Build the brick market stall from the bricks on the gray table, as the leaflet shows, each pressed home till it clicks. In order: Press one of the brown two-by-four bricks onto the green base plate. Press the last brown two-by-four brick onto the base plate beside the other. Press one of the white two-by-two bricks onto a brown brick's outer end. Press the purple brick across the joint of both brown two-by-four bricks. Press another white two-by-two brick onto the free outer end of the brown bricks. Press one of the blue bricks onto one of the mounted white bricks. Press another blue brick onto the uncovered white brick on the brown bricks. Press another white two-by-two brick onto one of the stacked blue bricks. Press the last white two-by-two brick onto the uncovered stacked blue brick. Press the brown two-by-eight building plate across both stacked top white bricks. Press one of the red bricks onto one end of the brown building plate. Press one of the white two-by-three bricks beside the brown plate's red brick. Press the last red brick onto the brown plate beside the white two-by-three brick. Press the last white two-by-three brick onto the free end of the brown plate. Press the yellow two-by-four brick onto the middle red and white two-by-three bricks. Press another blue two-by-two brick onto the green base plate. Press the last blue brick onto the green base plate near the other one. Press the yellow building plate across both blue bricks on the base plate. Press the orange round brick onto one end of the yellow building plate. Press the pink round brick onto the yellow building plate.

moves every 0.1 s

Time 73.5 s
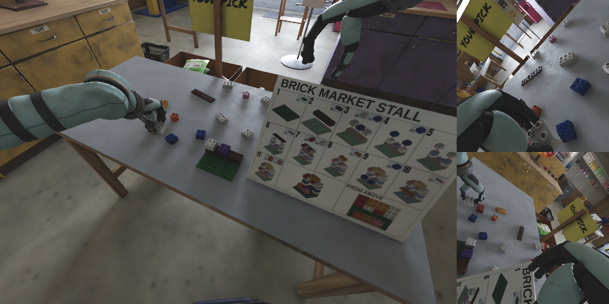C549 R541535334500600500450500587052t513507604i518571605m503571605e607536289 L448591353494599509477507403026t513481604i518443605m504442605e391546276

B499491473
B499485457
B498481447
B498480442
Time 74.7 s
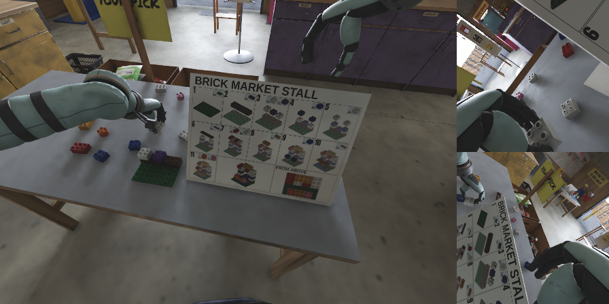C549 R541535334500600500450500587052t513507604i518571605m503571605e607536289 L449591353494599509477507403026t513481604i518443605m504442605e391546276

hold
hold
hold
hold
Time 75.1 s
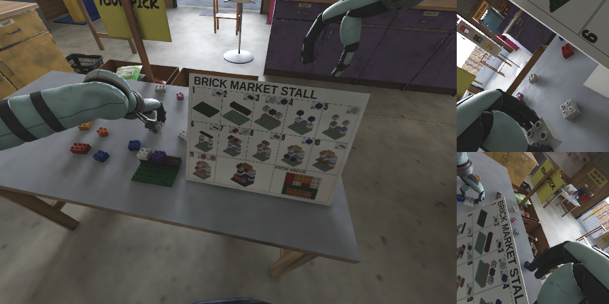C549 R541535334500600500450500587052t513507604i518571605m503571605e606536289 L448591353494599509477507403026t513481604i518443605m504442605e391546276

hold
L498488497501505501500t504474491
L497481493502510501500
L500491485504507502500
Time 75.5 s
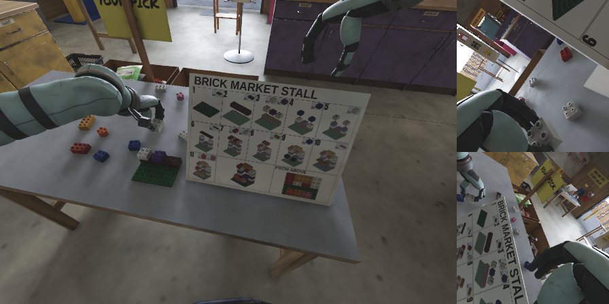C549 R541535334500600500450500587052t513507604i518571605m503571605e606536289 L448587352494599511469508405026t514481604i518443605m504442605e389545274

L505506479506501503500
L512522478505495502500
L518532480503491502500
L519531482501491501500
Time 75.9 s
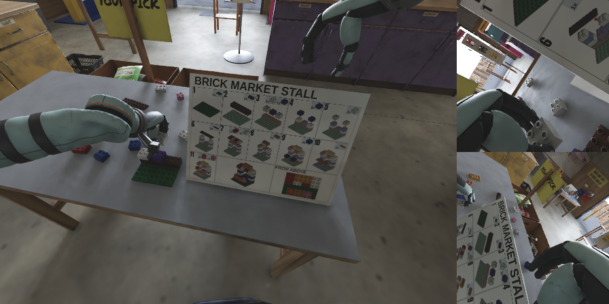C549 R541535334500600500450500587052t513507604i518571605m503571605e607536289 L451594345490598517473514405026t514481604i518443605m504443605e388550274

L518525484500494500500
L515517486500497500500
L512511488t501473491
L507505493
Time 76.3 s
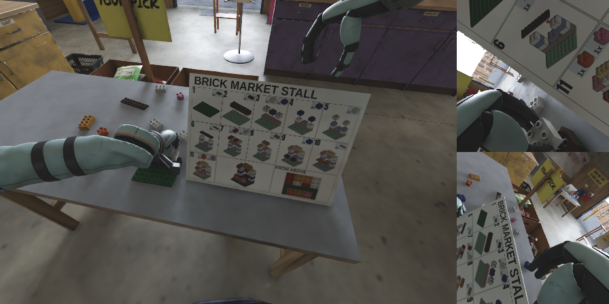C549 R541535334500600500450500587052t513507604i518571605m503571605e606536289 L459605338488598517480514403026t514481604i518443605m504443605e392557276

hold
hold
hold
L499502498500500501500
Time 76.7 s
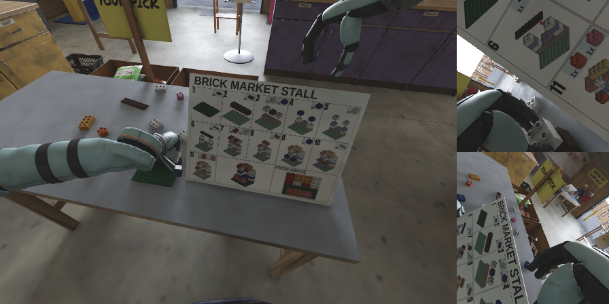C549 R541535334500600500450500587052t513507604i518571605m503571605e606536289 L460606338487598517480514403026t514481604i518443605m504442605e392557276

L500506498500501502500
L500505499
L499502499
L499500500
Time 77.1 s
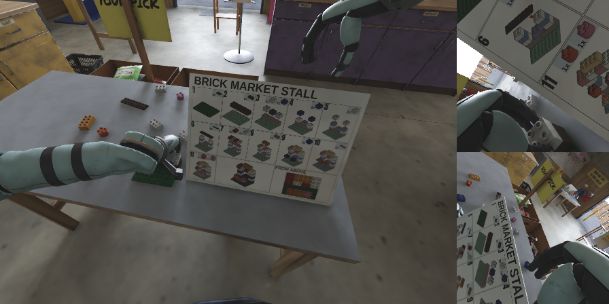C549 R541535334500600500450500587052t513507604i518571605m503571605e606536289 L460608337486598517479514403026t514481604i518443605m504442605e393558276

L499499501
L498498501
L498498501500500499500
L498499502495499497500
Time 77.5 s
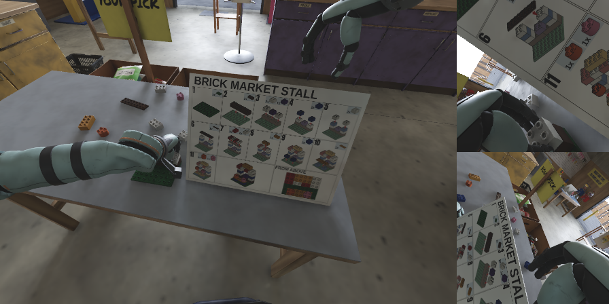C549 R541535334500600500450500587052t513507604i518571605m503571605e606536289 L459608338487598515479513403026t513481604i518443605m504442605e392558276

L497500503490499494500
L497500503489499492500
L497500502490499492500
L498502501494500495500
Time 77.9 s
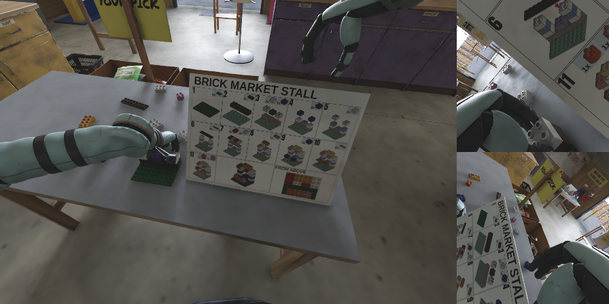C549 R541535334500600500450500587052t513507604i518571605m503571605e606536289 L458609340498600500481500402026t514481604i518443605m504442605e392556276

L499505500498500498500
L500508499
L500509499
L500508499
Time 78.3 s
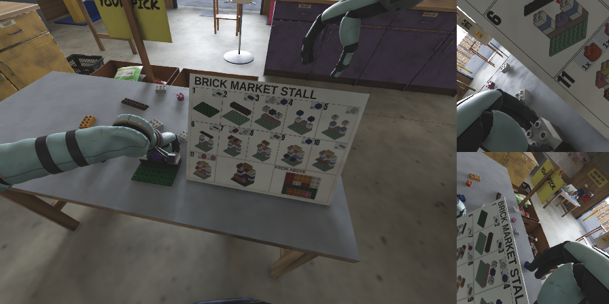C549 R541535334500600500450500587052t513507604i518571605m503571605e606536290 L458610340499600500482500402026t513481604i518443605m504443605e392557277

hold
hold
L499502499t501486497i499509498m500505499
L499498499t500499500i500500501m500500501e500495501
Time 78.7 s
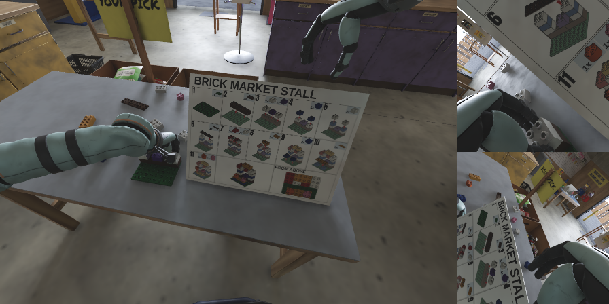C549 R541535335500600500450500587052t513507604i518571605m503571605e606536290 L458610340499600499481499402027t514482605i518443605m504443605e392557276

L500497499t500501500i500499500m500499500
Lt500501500i500498500m500498500
Lt500501499i500498499m500498499
L499495498t500502500i500497500m500497500
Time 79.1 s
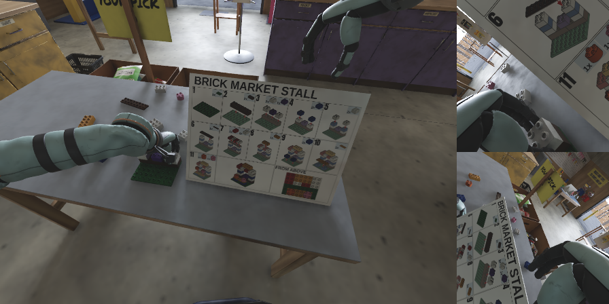C549 R541535334500600500450500587052t513507604i518571605m503571605e606536289 L458609339499600499482499402031t513484604i518440605m504440605e392556276

L496484499t500507500i500492500m500492500
L489475500500501500500t500509500i500489500m500489500
L473476501500503500500t499507500
L456482503500505500500
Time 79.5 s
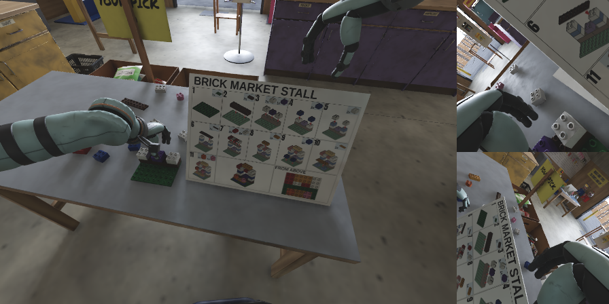C549 R541535334500600500450500587052t513507604i518571605m503571605e606536289 L452602340499600499479499402049t513492604i518430605m504430605e387550272

L446489504500505500500
L442496504500505500500
L442498505500506500500
L442499505500506500500
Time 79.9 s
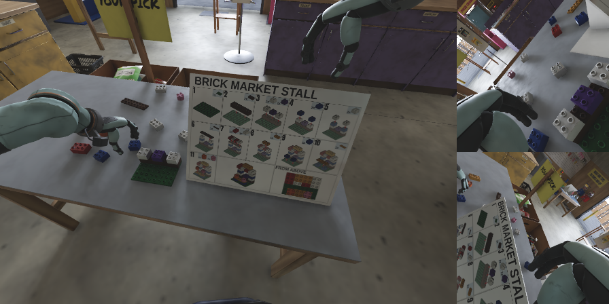C549 R541535334500600500450500587052t513507604i518571605m503571605e607536289 L424599342499600499470499405052t513493604i518429605m504429605e378546260

L443500504501506500500
L445502504501505500500
L452509504500504500500
L463517502500504500500
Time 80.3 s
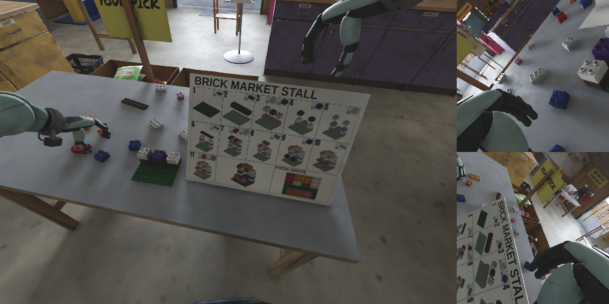C549 R541535334500600500450500587052t513507604i518571605m503571605e607536289 L401603344500600500463500407052t513493604i518429605m504429605e374547253

L478520501
L491519500500501501500
L498511499
hold
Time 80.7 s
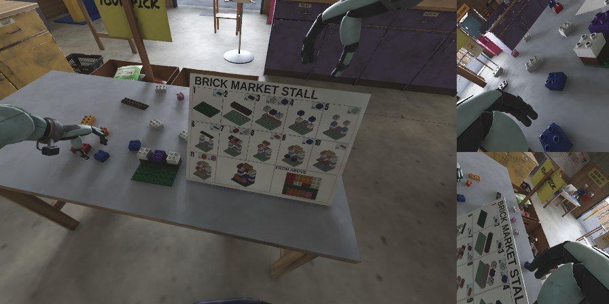C549 R541535334500600500450500587052t513507604i518571605m503571605e607536289 L397609344500600500461500408052t513493604i518429605m504429605e374551253

hold
hold
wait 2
L501498500
L502497500
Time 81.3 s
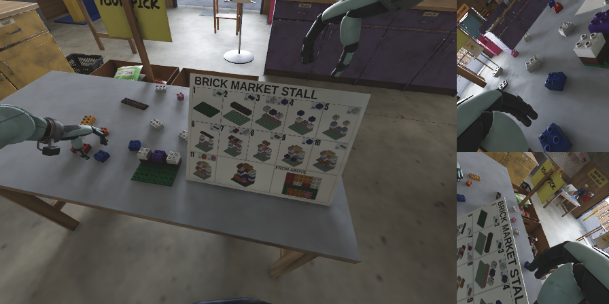C549 R541535334500600500450500587052t513507604i518571605m503571605e607536289 L397609345500600500461500408052t513493604i518429605m504429605e374551253

hold
hold
hold
L501507499t500494500i500506500m500505500
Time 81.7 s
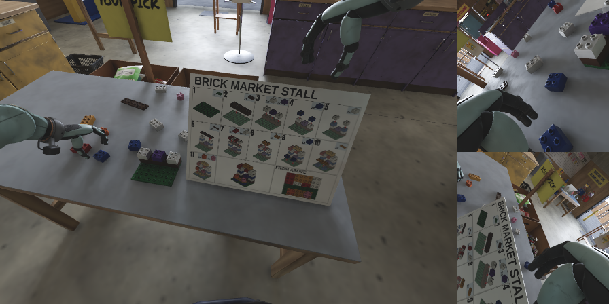C549 R541535334500600500450500587052t513507604i518571605m503571605e607536289 L397609345500600500461500408052t513493604i518429605m504429605e374551253

L501516499
L501514499i500505500m500505500
L501509499t500495500i500505500m500505500
L500503499501499500500i500505500m500505500
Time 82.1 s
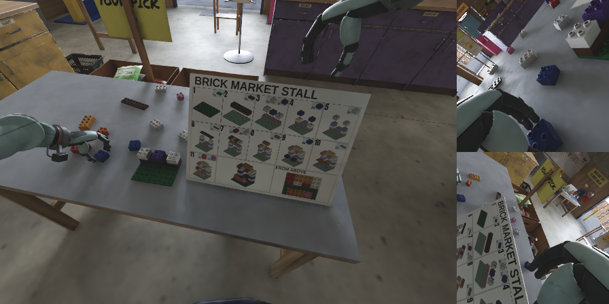C549 R541535334500600500450500587052t513507604i518571605m503571605e607536289 L397616345500600500461500408038t513486605i518436605m504436605e375554254

L500499499t500496500i500504500m500505500
L501498498500500500500t500496500i500504500m500505500
Lt500496500i500504500m500505500
Lt500496500i500504500m500505500
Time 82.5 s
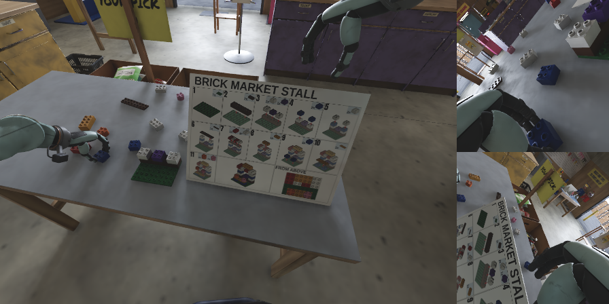C549 R541535334500600500450500587052t513507604i518571605m503571605e607536289 L397616345500600500462500408029t513483605i518441605m504441605e375554253

Lt500499500i500499500m499500500
Lt501489498i500505499m500502499
Lt502479495i500511497m500506498
L501496499t502473491i499517495m501509497
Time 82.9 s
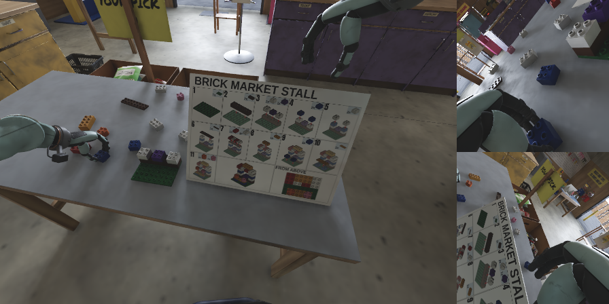C549 R541535334500600500450500587052t513507604i518571605m503571605e607536289 L397616345500600500462500408027t513480604i518441605m503441605e375554253

L504484499m500510496
L510471500500499501500t502474491i499518494m500511496
L525464504499497503500e505481511
L541464509498495504500
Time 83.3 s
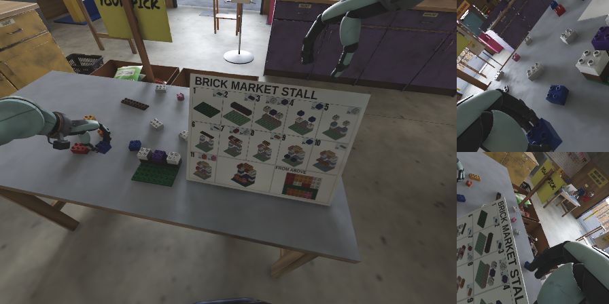C549 R541535334500600500450500587052t513507604i518571605m503571605e607536289 L405604346497600499465498406026t513480604i517442605m503442605e375549255

L552471513497493505500
L557479513497491505500
L560484505497491506500
L561487495497492506500
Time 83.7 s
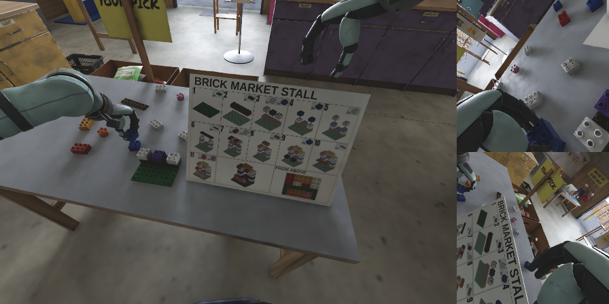C549 R541536334500600500450500587052t513507604i518571605m503571605e607536289 L427596350490599494476491403026t513480605i517442605m503442605e384545269

L560488485497494505500
L557490478497495504500
L550500478497497503500
L542510482498498502500
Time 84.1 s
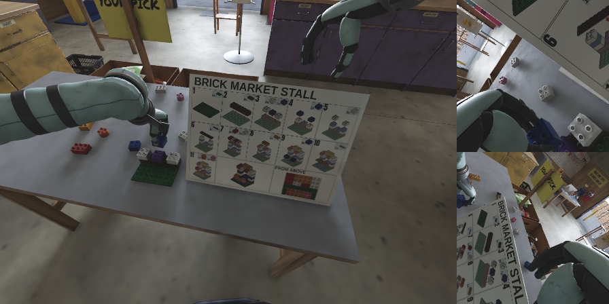C549 R541535334500600500450500587052t513507604i518571605m503571605e606536289 L451594343484598489484486402026t513480605i517442605m503442605e395542280

L528516489
L515518496499500500500
L506511498
Lt501474491
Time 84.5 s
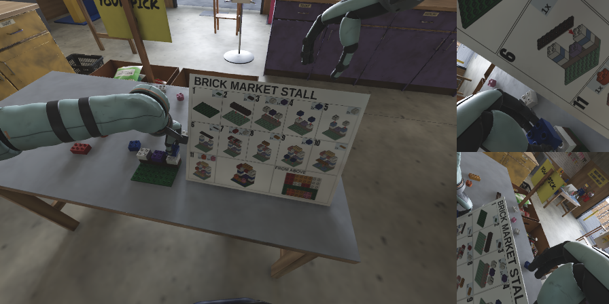C549 R541536334500600500450500587052t513507604i518571605m503571605e606536289 L460601340483598487485484402026t513480605i517442605m503442605e401545284

L500499498
hold
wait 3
L499498499
hold
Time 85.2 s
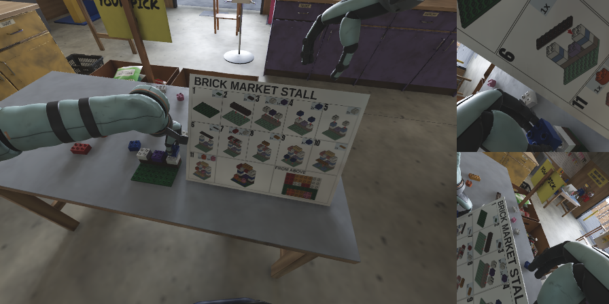C549 R541536334500600500450500587052t513507604i518571605m503571605e606536289 L460601340483598487485484402026t513480605i517442605m503442605e400545284

L499499499
hold
hold
L500502498
